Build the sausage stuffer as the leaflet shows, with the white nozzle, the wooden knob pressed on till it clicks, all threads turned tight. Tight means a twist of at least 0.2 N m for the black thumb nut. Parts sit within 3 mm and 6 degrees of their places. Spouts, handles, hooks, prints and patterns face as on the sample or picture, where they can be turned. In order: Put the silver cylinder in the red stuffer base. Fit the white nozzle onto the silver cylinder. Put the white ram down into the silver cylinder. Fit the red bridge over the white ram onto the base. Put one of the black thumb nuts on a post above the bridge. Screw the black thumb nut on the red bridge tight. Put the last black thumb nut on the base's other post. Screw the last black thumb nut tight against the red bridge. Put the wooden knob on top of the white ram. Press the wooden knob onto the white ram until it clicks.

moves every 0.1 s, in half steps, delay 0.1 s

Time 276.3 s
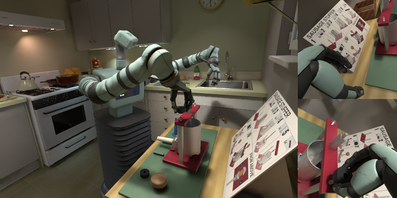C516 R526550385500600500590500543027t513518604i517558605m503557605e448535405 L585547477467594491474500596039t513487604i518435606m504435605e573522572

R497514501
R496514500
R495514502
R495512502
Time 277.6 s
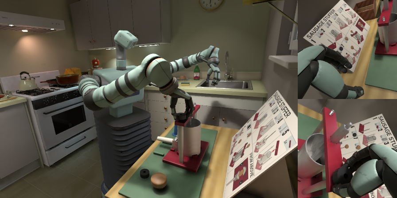C516 R526556384499600499599501517029t512516604i518558606m503557605e440542401 L585547477467594491474500596039t513487604i518435606m504435605e573522572

R496500500501606498500
R496498500501608498500
R497496501501608498500
R497496501500608500500
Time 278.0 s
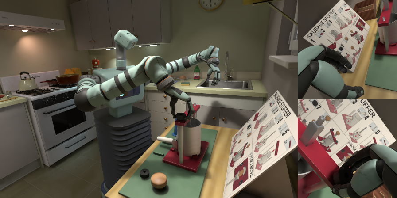C516 R525557384499600500580501441030t512516605i518559605m503558605e437537401 L585547477467594491474500596039t513487604i518435606m504435605e573522572

R497496501500608500500t500501500
R497496501498608499500t500502500
R497496503498608499500m500498500
R495496502500604500500t501502500i500498500
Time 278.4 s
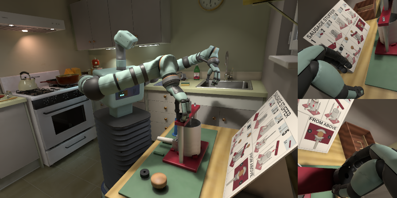C516 R525557384500600500521500402031t512515605i518559605m503558605e447529405 L585547477467594491474500596039t513487604i518435606m504435605e573522571

R497496503500588500500t501502500
R497496503500564500500t501499500i500502500m500502500e559464553
R497494503t501496500i499507500m500507500
R495492502500494500500i500507499m501508499
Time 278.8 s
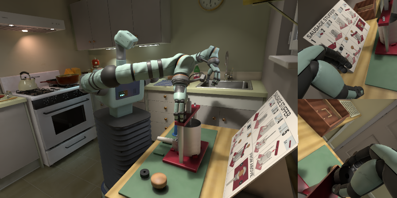C516 R525557384500600500455500411032t513515605i518560606m503559605e461519417 L586547477467594491474500596039t513487604i518435606m504435605e573522571

R495496502500450500500t500498500i500505500
R496498500500414500500i501501500m500502500
R496498500500398500500t500501500
R496498500502396501500
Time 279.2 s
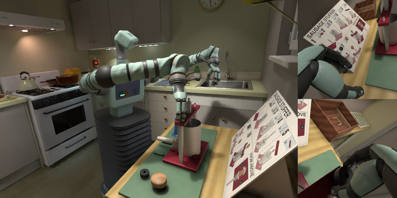C516 R526557384500600500499500400040t513513605i518566605m504566605e448524407 L585547477467594491474500596039t513487604i518435606m504435605e573522571

R497496501503396499500
R499496502501396498500
R499498502501396498500
R497498501500396500500
